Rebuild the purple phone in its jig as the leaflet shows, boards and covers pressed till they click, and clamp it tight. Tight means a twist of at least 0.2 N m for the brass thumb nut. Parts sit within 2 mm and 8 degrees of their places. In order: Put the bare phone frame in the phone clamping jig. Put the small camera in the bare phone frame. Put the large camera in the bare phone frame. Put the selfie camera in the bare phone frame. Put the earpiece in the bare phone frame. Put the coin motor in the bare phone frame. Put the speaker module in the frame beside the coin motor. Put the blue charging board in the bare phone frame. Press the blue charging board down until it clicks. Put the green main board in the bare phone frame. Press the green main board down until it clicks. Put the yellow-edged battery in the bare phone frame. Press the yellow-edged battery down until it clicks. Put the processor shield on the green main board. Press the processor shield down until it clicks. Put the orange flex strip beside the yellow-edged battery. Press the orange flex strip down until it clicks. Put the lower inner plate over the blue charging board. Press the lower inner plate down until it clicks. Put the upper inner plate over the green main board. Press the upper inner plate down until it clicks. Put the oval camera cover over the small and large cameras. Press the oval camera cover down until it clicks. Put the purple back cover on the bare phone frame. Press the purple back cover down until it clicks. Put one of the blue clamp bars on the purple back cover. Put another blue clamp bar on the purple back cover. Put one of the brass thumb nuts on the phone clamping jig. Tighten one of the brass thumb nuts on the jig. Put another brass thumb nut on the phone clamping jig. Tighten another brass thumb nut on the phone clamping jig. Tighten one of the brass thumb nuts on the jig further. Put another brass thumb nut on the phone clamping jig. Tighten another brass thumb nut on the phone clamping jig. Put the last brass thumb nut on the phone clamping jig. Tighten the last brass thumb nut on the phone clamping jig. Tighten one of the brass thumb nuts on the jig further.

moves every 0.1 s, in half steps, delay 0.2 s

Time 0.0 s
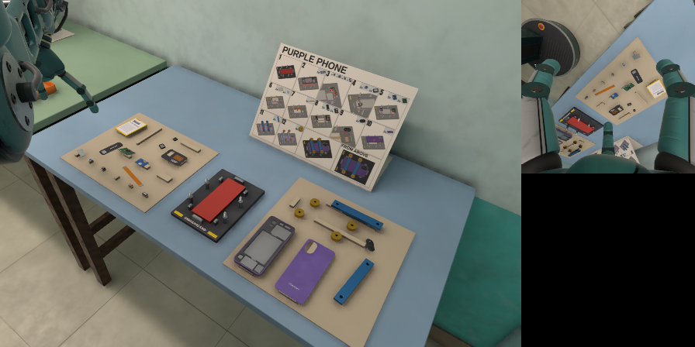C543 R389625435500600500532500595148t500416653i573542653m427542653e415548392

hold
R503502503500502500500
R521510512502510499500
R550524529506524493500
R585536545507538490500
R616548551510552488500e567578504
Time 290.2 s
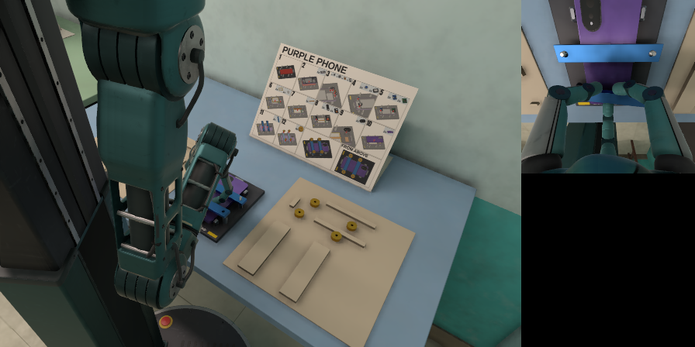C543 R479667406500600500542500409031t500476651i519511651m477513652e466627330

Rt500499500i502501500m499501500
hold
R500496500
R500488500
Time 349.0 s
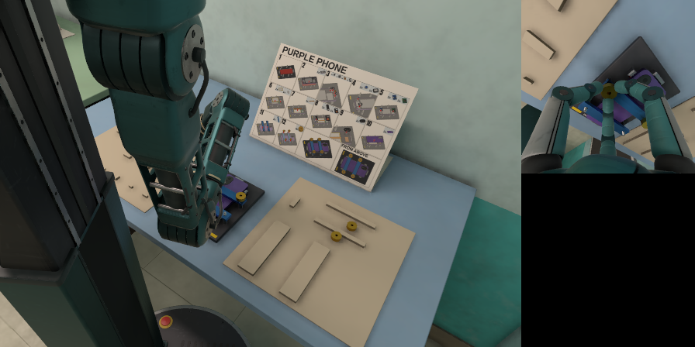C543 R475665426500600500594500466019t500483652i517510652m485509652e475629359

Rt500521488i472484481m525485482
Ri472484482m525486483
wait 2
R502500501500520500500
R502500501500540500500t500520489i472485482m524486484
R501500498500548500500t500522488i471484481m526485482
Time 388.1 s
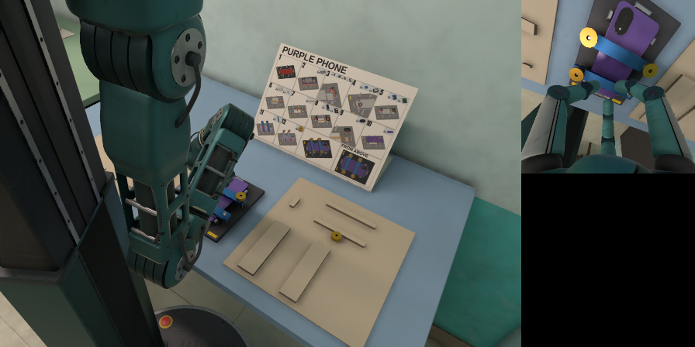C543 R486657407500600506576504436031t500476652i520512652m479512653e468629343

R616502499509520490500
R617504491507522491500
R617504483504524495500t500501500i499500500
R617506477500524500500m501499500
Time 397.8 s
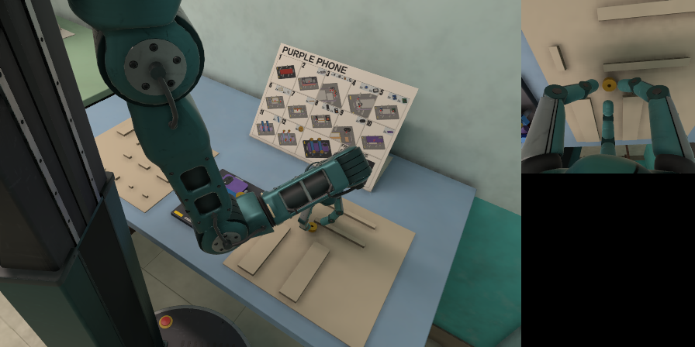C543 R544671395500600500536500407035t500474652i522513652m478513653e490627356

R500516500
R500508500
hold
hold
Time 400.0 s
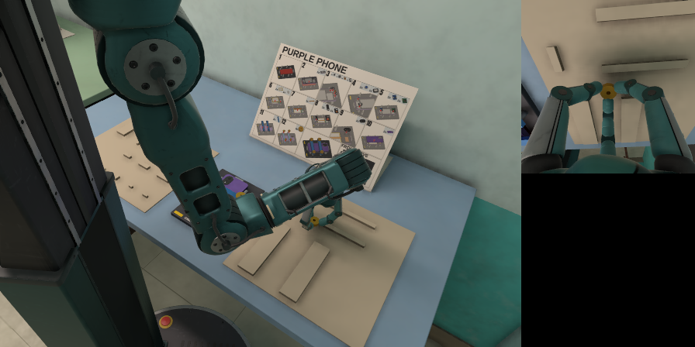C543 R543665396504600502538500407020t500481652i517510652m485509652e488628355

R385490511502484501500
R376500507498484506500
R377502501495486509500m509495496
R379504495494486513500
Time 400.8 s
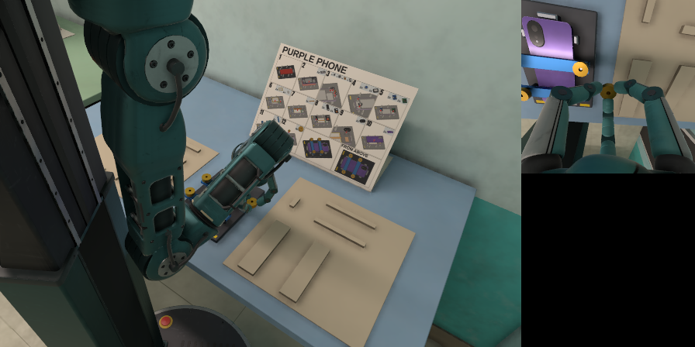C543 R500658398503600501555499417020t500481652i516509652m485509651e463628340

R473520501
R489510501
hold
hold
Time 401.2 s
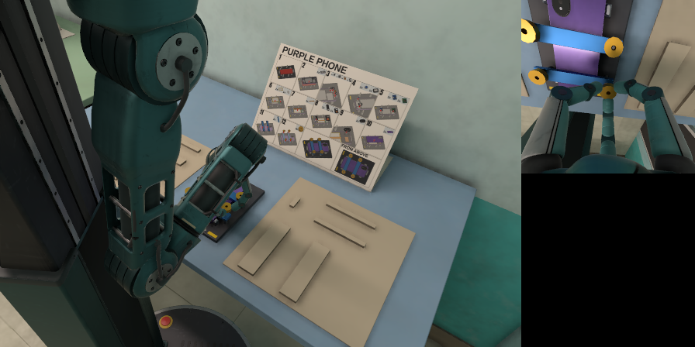C543 R490662397500600500557500418020t500481652i516509652m485509651e460627335

R498504499
R498506499
R498508499
R498510499
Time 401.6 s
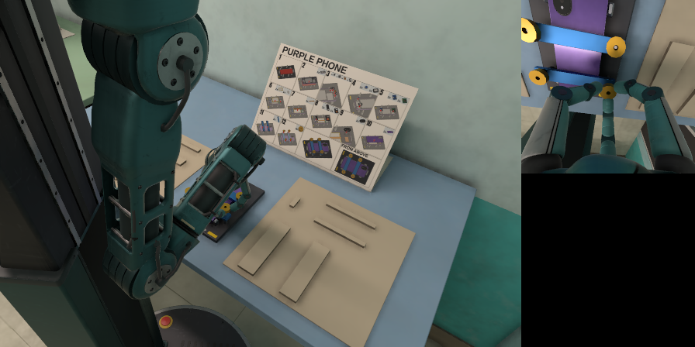C543 R489662397500600500557500418020t500481652i516509652m485509651e460627334

R500510500
R500510500
hold
hold
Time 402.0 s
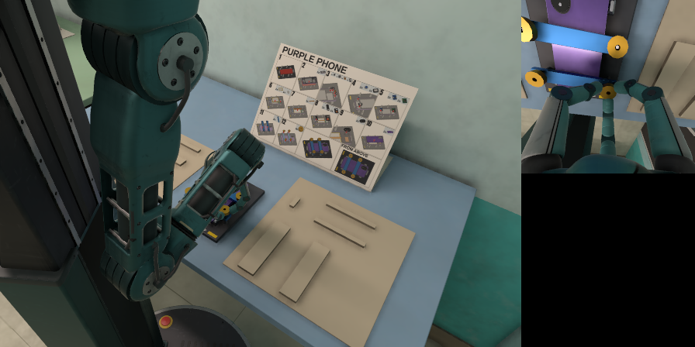C543 R489665397500600500557500418020t500481652i516509652m485509651e460627334

hold
Rt500505498i493496497m507497497
Rt500502499i497499499m502499499
Rt500499500i501500500m499500500
Rt500499500m499501500
Rt500498500i501501500m498501500
Rt500498500i502501500m498501500
Rt500498500
Rt500499500
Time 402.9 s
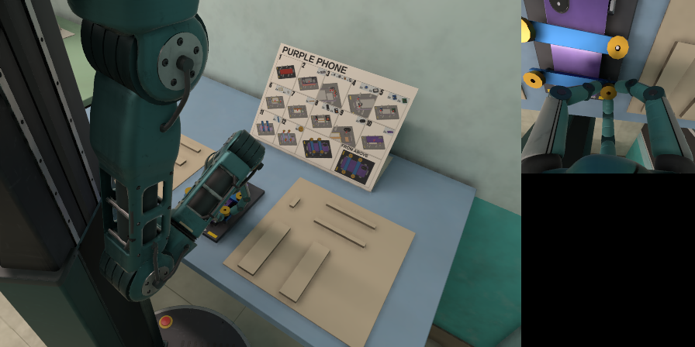C543 R489665397500600500557500418026t500479652i519511652m483510652e459627333

R500498500t500499500m498501500
R500486500t500499500m497501500
R500474500t500501501i499499501m501499501
R494478498t500503501i497498501m503498501
R490488497t500504500i496498500
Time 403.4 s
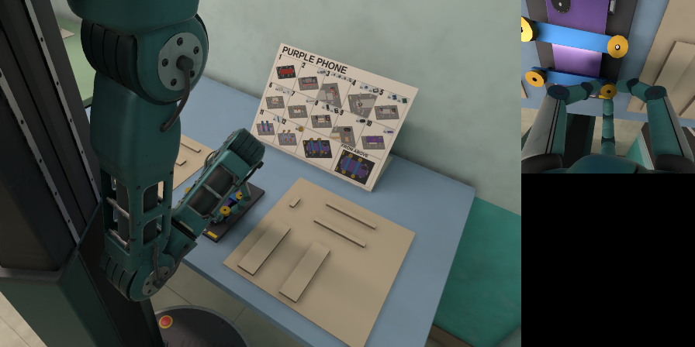C543 R489662396500600500557500418028t500477652i520511652m481511652e460627334

R487496494t500505500i495497500m505497500
R487498494t500505500i495497500m505497500
R485500496t500505500i495497500m505497500
R487500496t500505500i495497500m505497500
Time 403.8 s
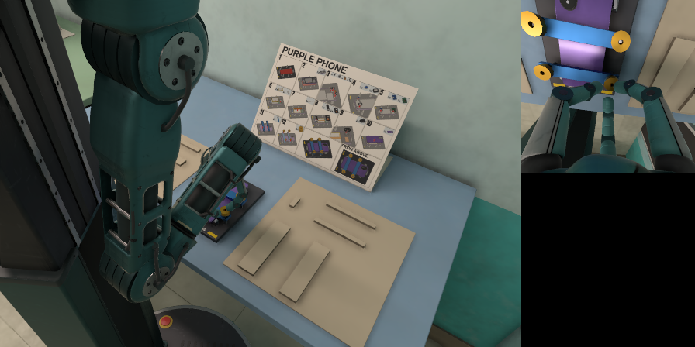C543 R487661396500600500557500418017t500483653i515509653m486508653e459626332

R487500496t500505500i495497500m505497500
R487500496t500505500i495497500m505497500
R487500496t500505500i495497500m505497500
R487502496t500505500i495497499m505497499
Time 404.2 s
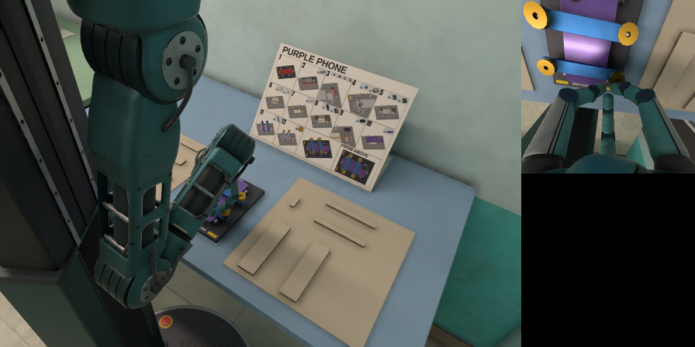C543 R484661395500600500557500418003t500490653i509505653m492505653e459626329

R491510495t500505500
R497520497t500504498i494496497m507496497
R501520502t500505497i493496496m508496496
R502512507i493496496
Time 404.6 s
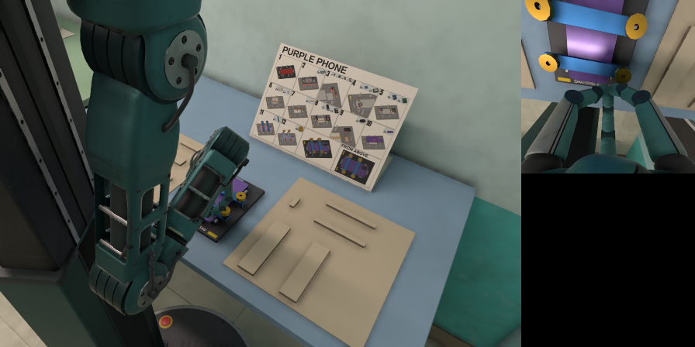C543 R482663394500600500557500418000t500492653i507504654m493504654e458625327

R503504511
R504502516t500505498
R511502528
R520502539m507496496
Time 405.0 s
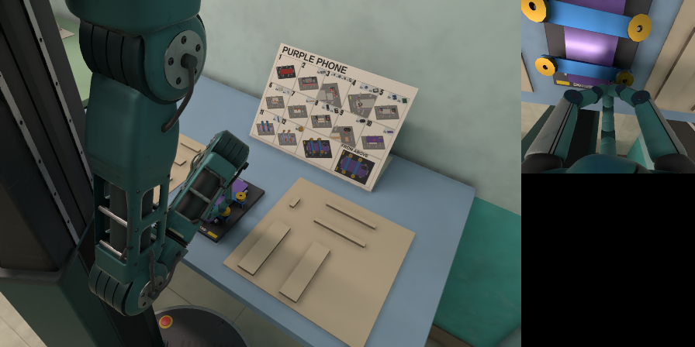C543 R482664395500600500557500418000t500492653i506503653m493504654e459625328

R530502540m507496496
R539504530t500505498
R543502516i495497497
R543500502t500504498m506496496
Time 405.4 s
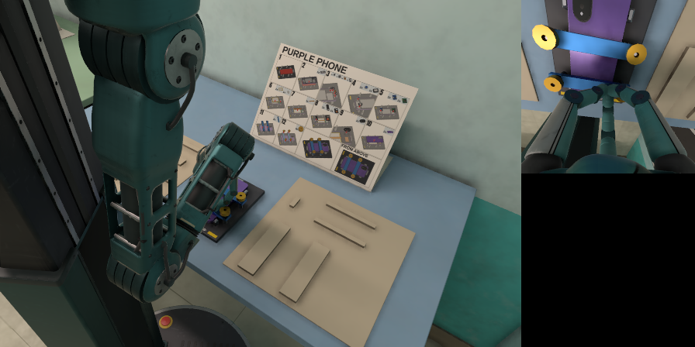C543 R487664403500600500557500418000t500492653i506504653m493504654e464628335

R543502481
R535504464t500504497i494497497
R519506453
R503504451m504498497
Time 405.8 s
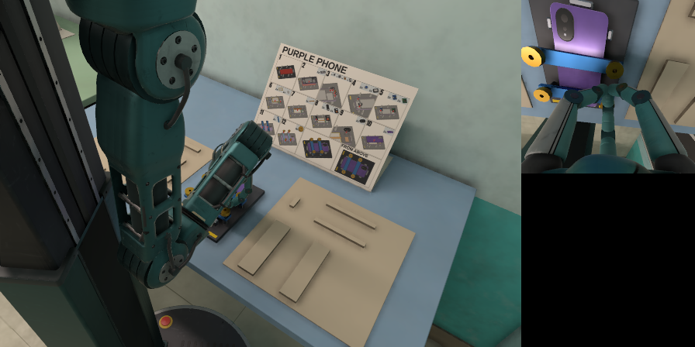C543 R495664401500600501557501418000t500492653i507504653m495503653e464628340

R490502456t500504498i495497497
R480500461m505497497
R466500472t500505497i493496495m508496495
R454502487t500508495i487492491m514492491
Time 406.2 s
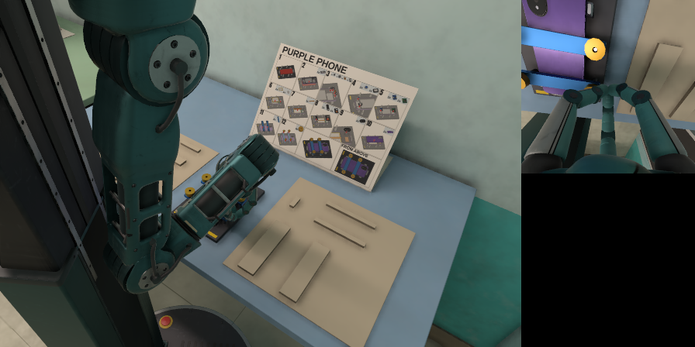C543 R495664392500600501557501418000t500493652i507504653m493504653e457627336

R451502503t500511493i483490488m517490488
R456502517
R467500528t500505497i491495495m509495495
R477500537t500501499i497498498m503498498
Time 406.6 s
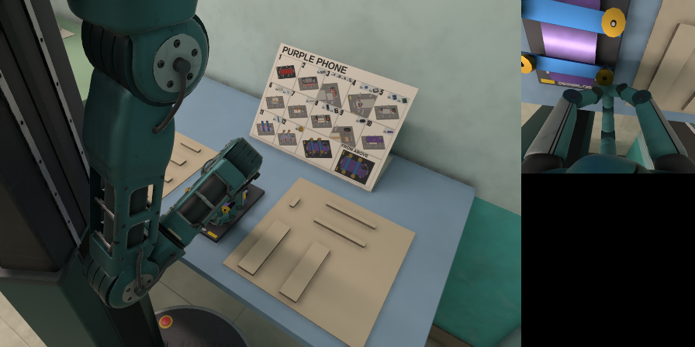C543 R485665392500600500557500418000t500493651i506504652m494503652e455625329

R496500545t500501499
R514502547
R530502542t500502499
R539504532
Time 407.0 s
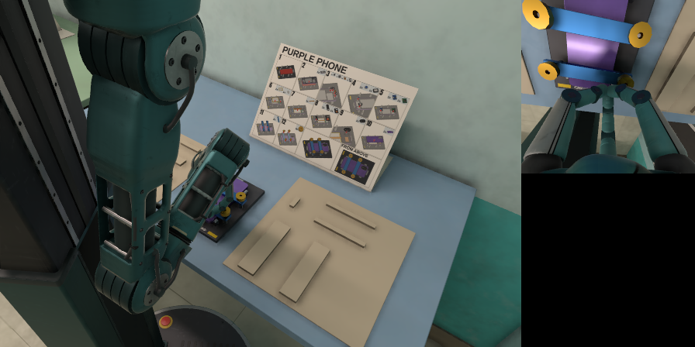C543 R483664399500600500557500418000t500491652i505503651m492504653e462626331

R545502517i498499499
R543500502m504498498
R541500480t500500501i501501501m499501501
R533504464
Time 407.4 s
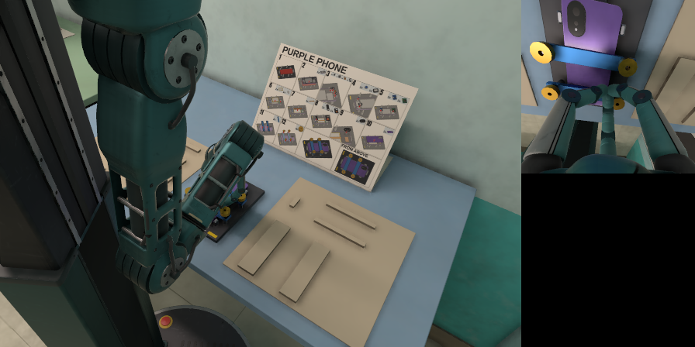C543 R491664404500600501557501418000t500491652i507504652m495503652e465628339

R521504454m497502501
R507504452t500498499i501501499m495503501
R492502456t500500497i497498496m500500498
R480500461t500506495i491495493m508495494
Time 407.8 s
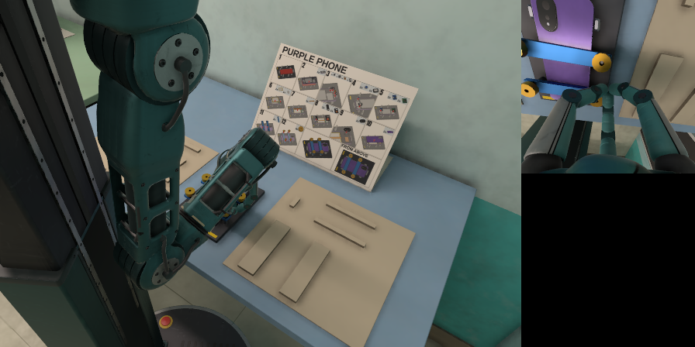C543 R496665396499600501557501418003t500490653i509505653m492505652e461628338

R463500471t500510494i486492490m514492490
R454500485t500509496i486492491m514492491
R454502502
R460502516t500502500i494497497m506496497
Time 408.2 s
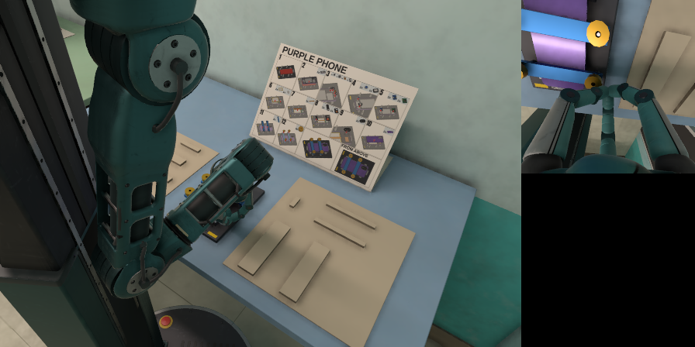C543 R490664390500600500557500418000t500494649i506504650m494504650e455625332

R467500528t500498501i499500500m501500500
R475500537
R494500544
R514502547
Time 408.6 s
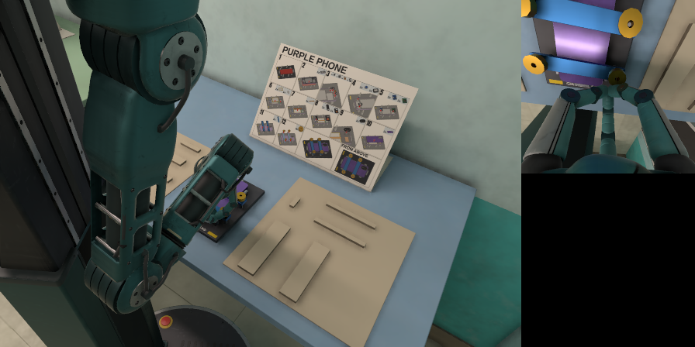C543 R483664394500600500557500418000t500491651i506504650m492504651e458625327

R528502541
R533504530
R525502515
Rt500505497i494496496m508496495
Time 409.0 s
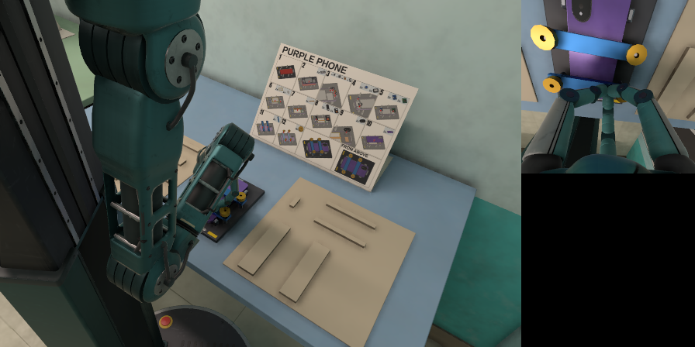C543 R487665403500600500557500418001t500491651i507504651m492504652e463627335

Rt500510495i488493492m514492491
Rt500508496i490494494m511493493
R504500499t500500501i499499499m502499499
R521500500t500499501i499500500m501500500
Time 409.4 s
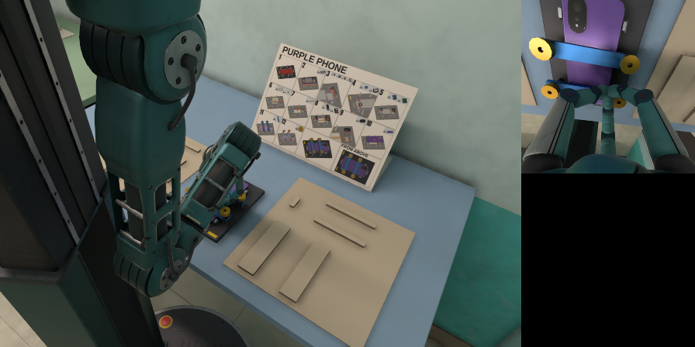C543 R488665403500600500557500418000t500493650i506504650m494504651e464628336

R538500498
R540502482i499499500
R533504466
R519504455i498499499
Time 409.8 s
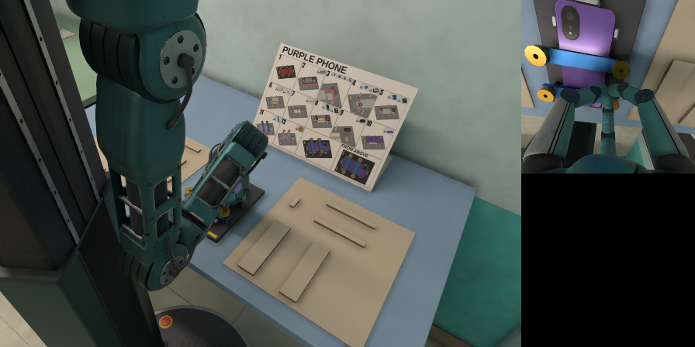C543 R493664403500600501557501418000t500491651i508505651m495503650e464628339

R505504454
R492502456
R482500462t500503498i495497497m504498497
R464500471t500507496i489494493m510494493
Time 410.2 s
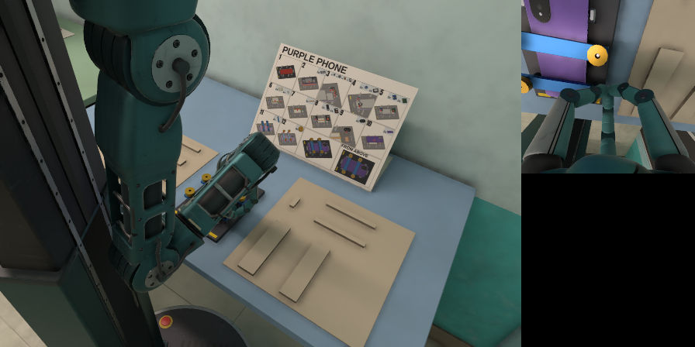C543 R496665394500600501557501418001t500491651i508505651m493504651e459627337

R456502488t500509495i486492491m514492491
R453502504m513493491
R458502517t500502499i494497497m505497497
R467500528t500498501i499500500m500500501
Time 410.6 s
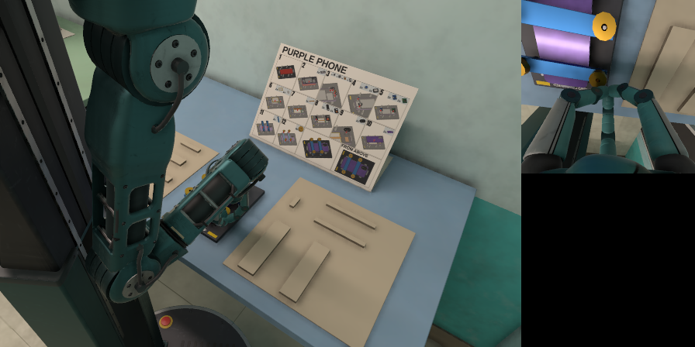C543 R488665391500600500557500418000t500493650i506504650m494503650e454625330

R476500535m500500501
R494500544t500499500m501500500
R514500547
R529502544
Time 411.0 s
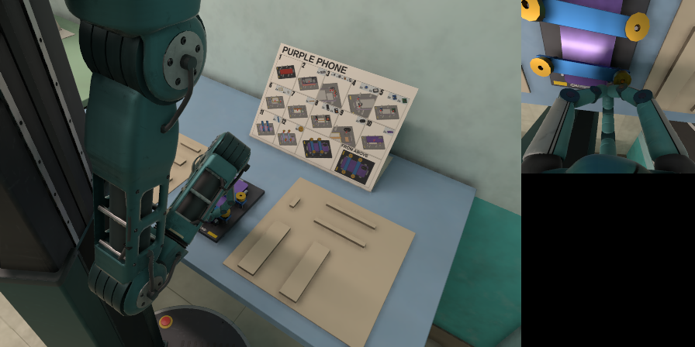C543 R482665396500600500557500418000t500491651i505503650m492505652e460626328

R537504531i501501500
R543502516
R543498502t500505498i494496496m507496495
R540500482t500510495i488493492m512493491
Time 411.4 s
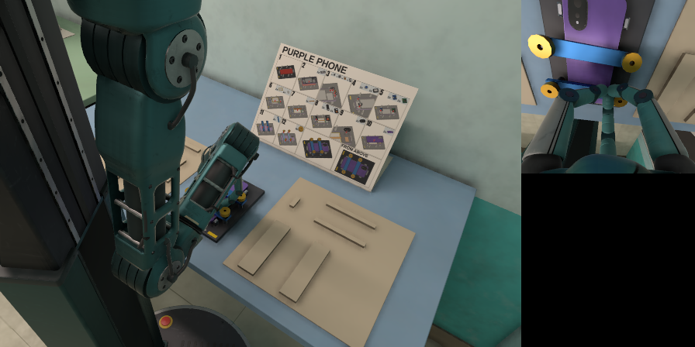C543 R489665404499600500557501418001t500490651i507504651m493504651e464628337

R532504467t500508496i490494493m508495494
R520504458t500500499i498499500m500500501
R507504454t500499500i499500500m498501501
R492502454
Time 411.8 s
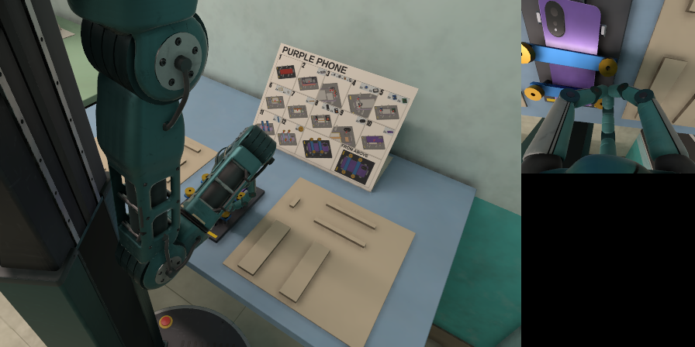C543 R496665399499600500557501418000t500492650i507504650m494503650e462628339

R480500459
R464500471t500505498i494496496m506496496
R454500487t500508496i488493492m512493492
R453502504i487492491m513492491
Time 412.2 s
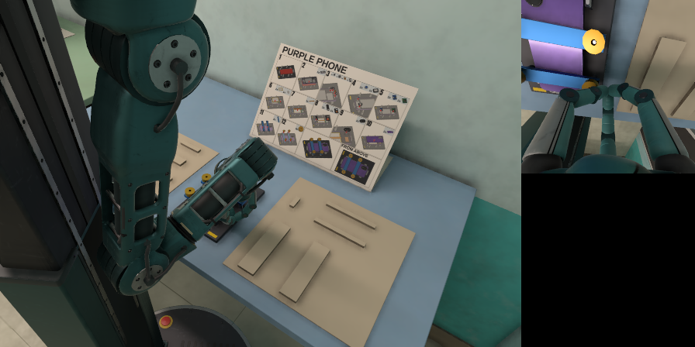C543 R492665391500600501557500418000t500493649i507504651m493504650e456626334

R458502515t500504498i491495494m509495494
R467500528t500498501i499500500m501500500
R476498535t500497501i501500500m499500501
R494500544
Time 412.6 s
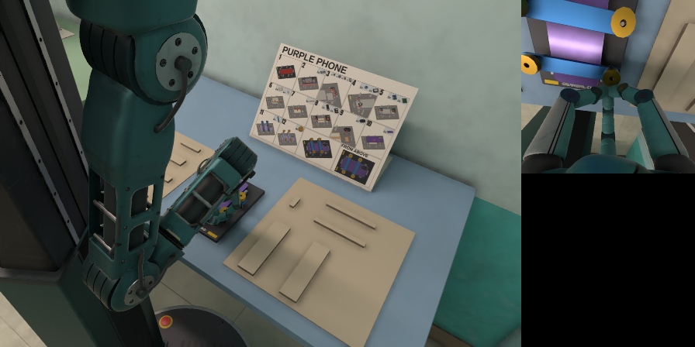C543 R484665393500600499557499418000t500492650i506504650m493504650e456625328

R512502547
R528502541
R537502531t500501500
R541502516t500504499i498499499m504498497
